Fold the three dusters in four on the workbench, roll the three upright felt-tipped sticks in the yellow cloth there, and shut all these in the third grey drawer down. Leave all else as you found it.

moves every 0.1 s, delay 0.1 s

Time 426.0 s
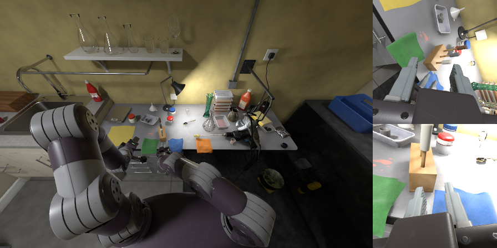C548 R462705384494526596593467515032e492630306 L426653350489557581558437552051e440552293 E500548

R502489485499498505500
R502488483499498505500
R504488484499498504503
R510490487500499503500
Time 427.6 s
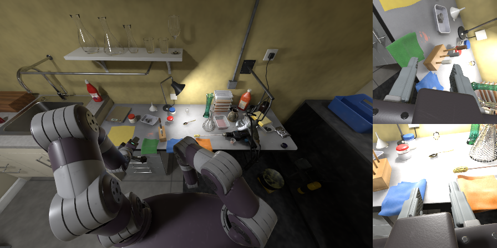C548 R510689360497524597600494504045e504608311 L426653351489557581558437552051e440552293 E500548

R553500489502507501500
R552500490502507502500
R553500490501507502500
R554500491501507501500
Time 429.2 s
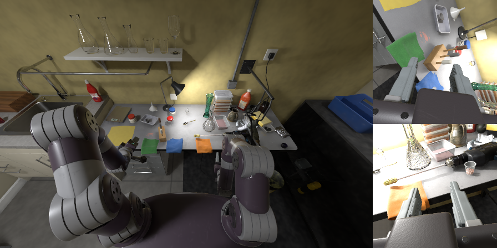C548 R561688350518521596598500482046e555615321 L425653351489557581558437552051e439552293 E500548

B504517500
B506524500
B508531500
R501501500 B509537500
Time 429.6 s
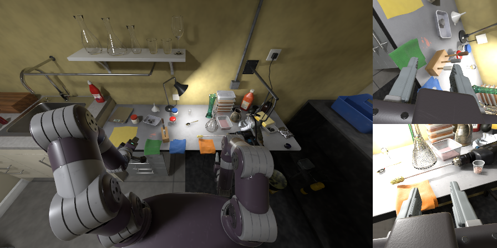C548 R560688350518521596598500482046e555615321 L425653351489557581558437552051e440552293 E500548

B510542500
B511548500
B513553500
B514558500
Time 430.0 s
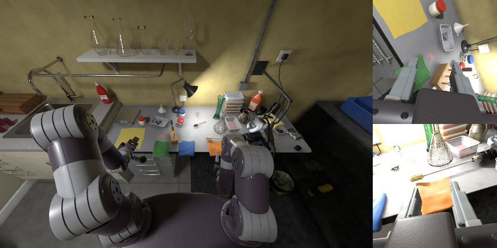C548 R560688350518521596598500482046e556615321 L425653351489557581558437552051e441552292 E500548

B514561500
B515564500
B516567500
B517569500
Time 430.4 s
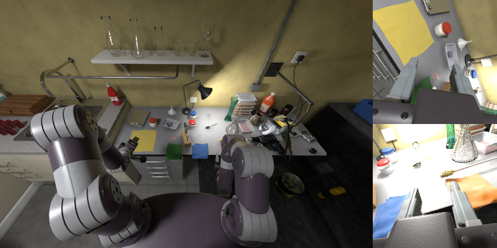C548 R561688350518521596598500482046e557614320 L425653351489557581558437552051e443552292 E500548

B517568500
B517569500
B516569500
B516569500
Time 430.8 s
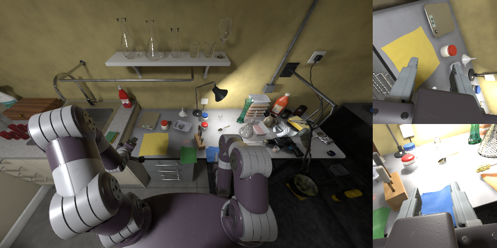C548 R557689350518521596598500482046e551614320 L421654351489557581558437552051e437552292 E500548

R501499498 B516566500
B515563500
B514560500
L501499499 B513555500
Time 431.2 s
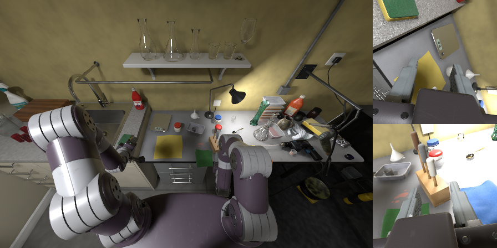C548 R557688350518521596598500482046e550614320 L422653351489557581558437552051e437552292 E500548

B512551500
B511546500
B510540500
B508534500
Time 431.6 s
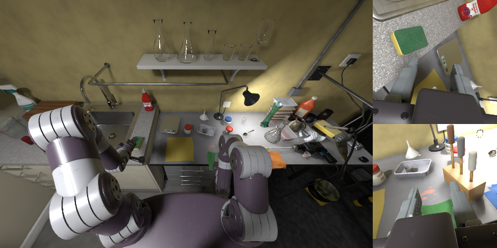C548 R558688350518521596598500482046e550614320 L422654351489557581558437552051e436552292 E500548

B507528500
B505521500
B503514500
B502507500
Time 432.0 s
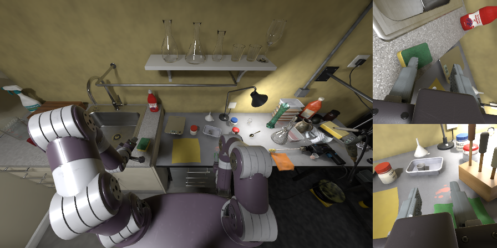C548 R558688350518521596598500482046e549614321 L422654350489557581558437552051e435552292 E500548

hold
hold
hold
hold
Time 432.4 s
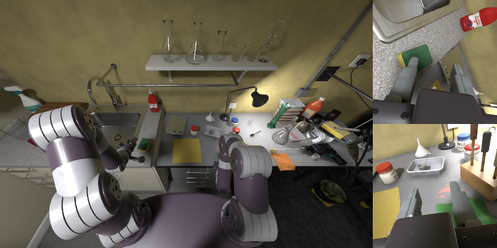C548 R557688350518521596598500482046e547614321 L422653351489557581558437552051e433552293 E500548

R500499499
R506499500
R515500501500501500500e522496493
R524500501499501500500
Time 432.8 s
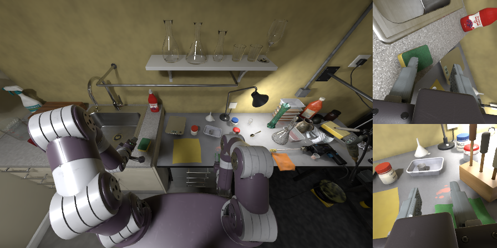C548 R559688350518521596598500482046e549614321 L422654351489557581558437552051e434552293 E500548

R530500501499501500497
R534500503498501501500
R538500504498502501500
R539500503
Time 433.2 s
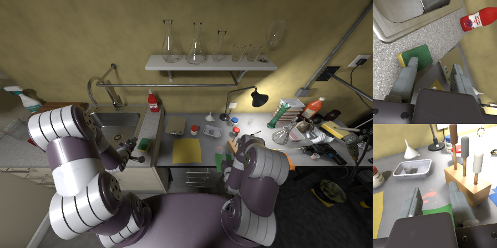C548 R572689352520523595598500480043e566611317 L422653351489557581558437552051e433552293 E500548

R538501503499502500500
R536501502498502500500
R532500502498501500497
R524499502
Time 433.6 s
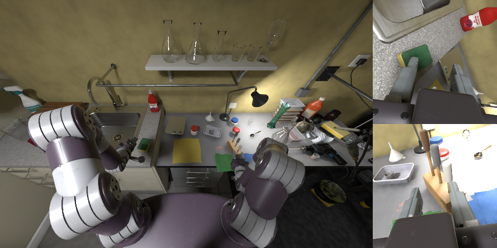C548 R589690353522525594597500477043e583609310 L422653351489557581558437552051e433552293 E500548

R517499501499501500500
R508499500
hold
R500499499
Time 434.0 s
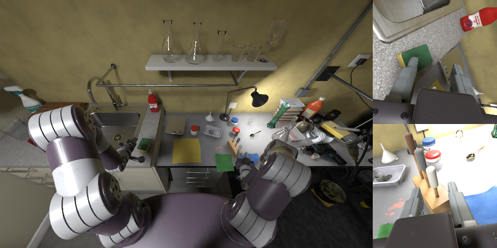C548 R595690354523526594597500476040e588607307 L422653351489557581558437552051e433552293 E500548

hold
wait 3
R499499499
R498498500
R498498500
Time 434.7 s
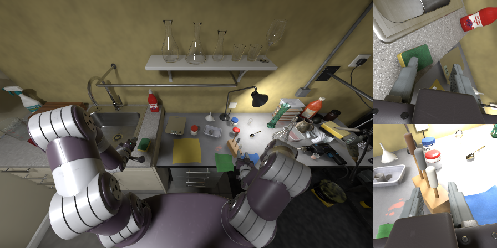C548 R595690354523526594597500476040e588607307 L422653351489557581558437552051e433552293 E500548

hold
hold
R500500502
R501501506
R501502510
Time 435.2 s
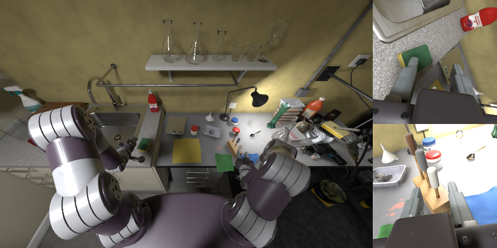C548 R595690354523526594597500476040e588607308 L422653351489557581558437552051e433552293 E500548

R502502513500500500497
R502503515
R503503517
R503502515
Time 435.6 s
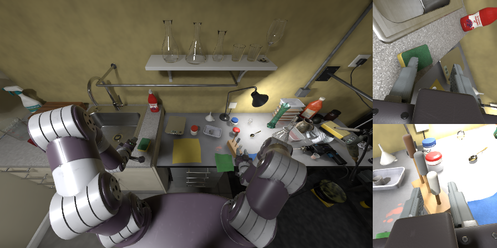C548 R596691360523526594597500476040e586608311 L422653351489557581558437552051e433552293 E500548

R502502513
R501502510
R501500507
R500499504
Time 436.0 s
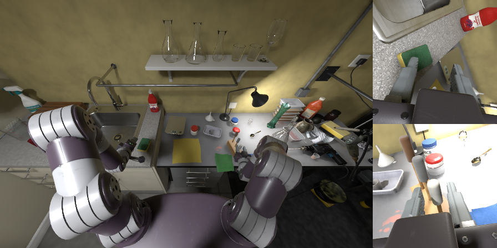C548 R597693367523526594597500476037e584609313 L422653351489557581558437552051e433552293 E500548

hold
R500499499
hold
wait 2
R499499499500500500496
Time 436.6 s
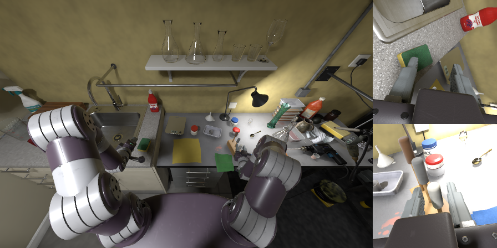C548 R597693368523526594597500476037e584609314 L422653351489557581558437552051e433552293 E500548

hold
R500499499
R500499499500500500496
hold
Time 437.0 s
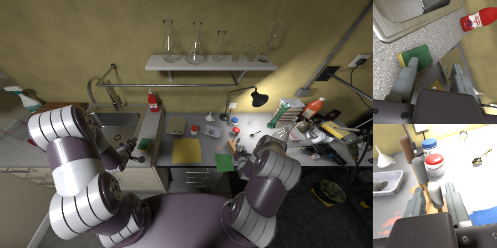C548 R597693368523526594597500476029e584609314 L422653351489557581558437552051e433552293 E500548

R500499499500500500496
hold
R500499499501500500496
hold
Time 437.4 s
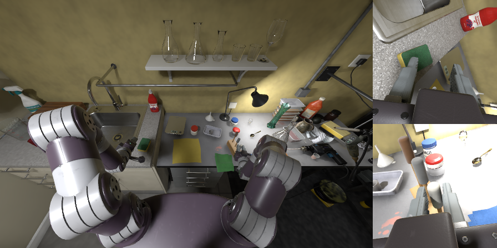C548 R597693368523526594597500476021e584609314 L422653351489557581558437552051e433552293 E500548

R499499499500500500496
hold
R500499499500500500496
hold
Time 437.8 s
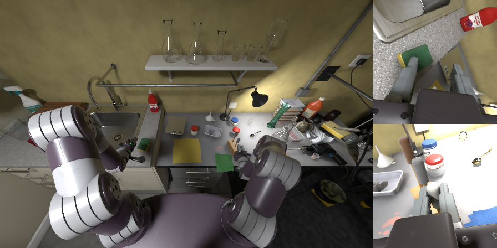C548 R597693368523526594597500476017e584609314 L422653351489557581558437552051e433552293 E500548

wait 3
R499497499
R499494499
R500491499
R500488499
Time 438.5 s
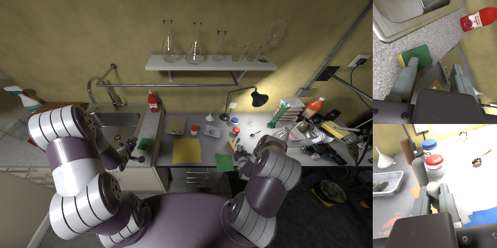C548 R597692368523526594597500476017e584608314 L422653351489557581558437552051e433552293 E500548

R499487499
R500486500
R500485500
R500485499
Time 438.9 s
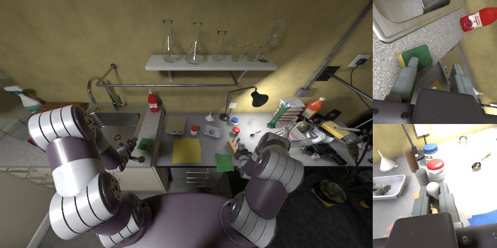C548 R597687368523526594597500476017e583603313 L422653351489557581558437552051e433552293 E500548

R499485499
R500485499
R500486500
R500488499
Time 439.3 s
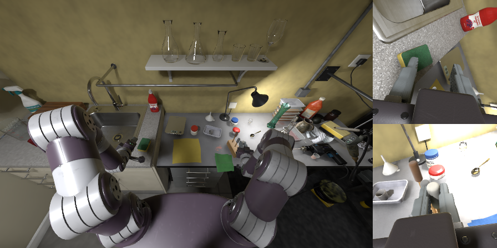C548 R597680368523526594597500476017e583597312 L422653351489557581558437552051e433552293 E500548

R500490499
R500493499
hold
R499498499
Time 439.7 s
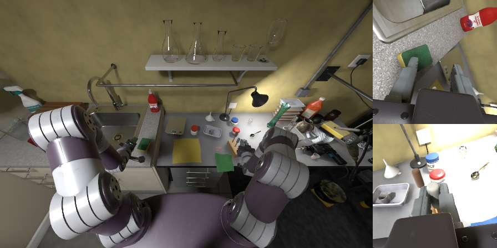C548 R597676368523526594597500476017e582593311 L422653351489557581558437552051e433552293 E500548

hold
R500499499
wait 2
R484499497498501507500
R468499495496502514500
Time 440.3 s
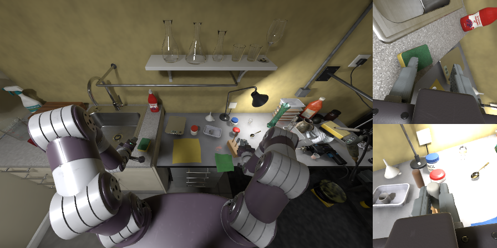C548 R597676368523526594597500476017e582593311 L422653351489557581558437552051e433552293 E500548

R463499495496503516500
R463500495496502516500
R465500495495502515500
R467501496494502515500
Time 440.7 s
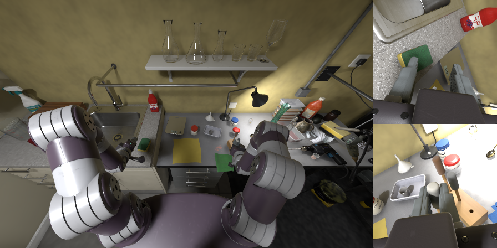C548 R583676366519536591594520472017e572587314 L422653351489557581558437552051e433552293 E500548

R468501496494503515500
R468501496494503515500
R468501496493503514500
R470501496492503514500
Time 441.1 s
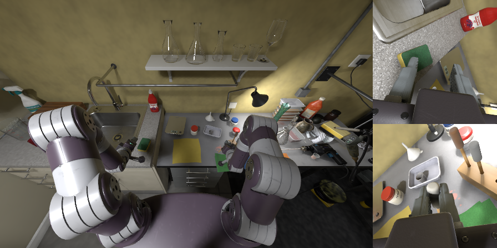C548 R568677365514548587586538465017e560581316 L422653351489557581558437552051e433552293 E500548

R472500496492503513500
R473501496492503513500
R474501497492503512500
R476501497491502512500
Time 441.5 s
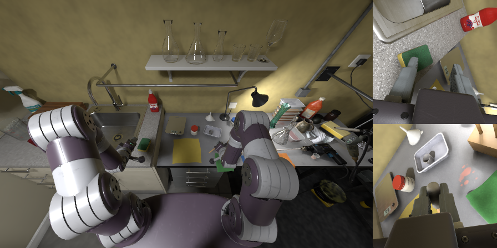C548 R555678364508560580574550456017e550574315 L422653351489557581558437552051e433552293 E500548

R477501497490503511500
R478502497490503510500
R479503497490504510500
R480504498489504510500
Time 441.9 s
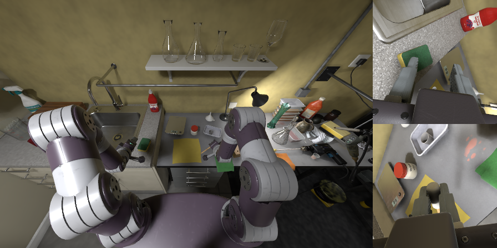C548 R545679363500571570563554445017e544569314 L422653351489557581558437552051e433552293 E500548

R480505498488504509500
R481506497488505507500
R481507498489506506500
R482508498488506506500
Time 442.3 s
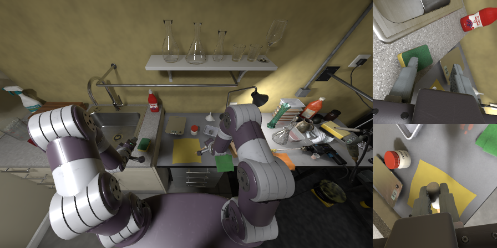C548 R536682363495582557551551431017e540567314 L422653351489557581558437552051e433552293 E500548

R483509498488506506500
R484509498488507505500
R485510499487508504500
R486510499487508503500
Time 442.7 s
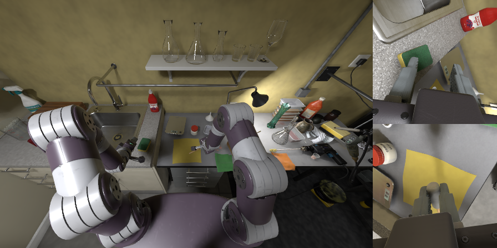C548 R528686362493590542539541418017e536568316 L422653351489557581558437552051e433552293 E500548

R490509499489507501500e491506512 Le500500499
R491508499491506501500
R491508499491507501500
R491510499490509500500
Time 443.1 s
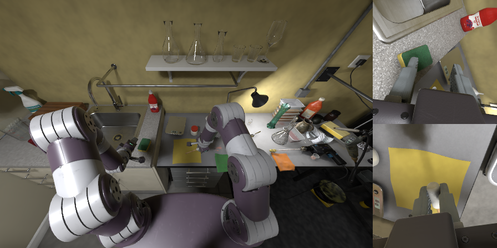C548 R523692362494596527529527408017e532572321 L422654351489557581558437552051e434553293 E500548

R491510500489509499500
R492509500493506501500
R493508500497503503500
R492509499498502504500
